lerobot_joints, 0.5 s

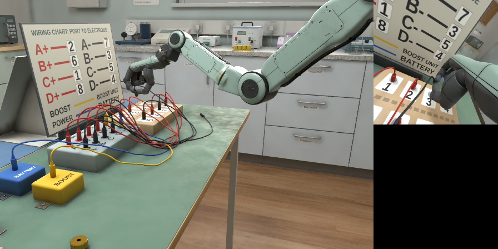R joints 22 40 77 19 -72 -12, 813 -202 817, 21 12 -97, 97 -12 19, 0, tips 22 44 128, 24 69 130, 8 54 75, -13 52 67. Torso joints 463. Base. Camera 235 881 1084, 31 -90 -30, -94 -33 1
{"j1.pos": 22.5, "j2.pos": 39.5, "j3.pos": 77.2, "j4.pos": 19.0, "j5.pos": -71.7, "j6.pos": -11.9, "grip.pos": 0, "thumb_x.pos": 22.3, "thumb_y.pos": 44.3, "thumb_z.pos": 128.0, "index_x.pos": 24.4, "index_y.pos": 69.5, "index_z.pos": 130.5, "middle_x.pos": 8.2, "middle_y.pos": 54.1, "middle_z.pos": 75.0, "ring_x.pos": -13.4, "ring_y.pos": 52.3, "ring_z.pos": 66.8, "t1.pos": 462.6, "forward.pos": 0.0, "left.pos": 0.0, "turn_left.pos": 0.0}

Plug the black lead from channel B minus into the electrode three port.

{"j1.pos": 27.4, "j2.pos": 40.0, "j3.pos": 71.1, "j4.pos": 31.7, "j5.pos": -69.9, "j6.pos": 6.0, "grip.pos": 0, "thumb_x.pos": 23.4, "thumb_y.pos": 51.5, "thumb_z.pos": 124.5, "index_x.pos": 25.7, "index_y.pos": 61.6, "index_z.pos": 126.4, "middle_x.pos": 8.2, "middle_y.pos": 54.1, "middle_z.pos": 75.3, "ring_x.pos": -13.4, "ring_y.pos": 52.3, "ring_z.pos": 66.7, "t1.pos": 462.6, "forward.pos": 0.0, "left.pos": 0.1, "turn_left.pos": 0.0}
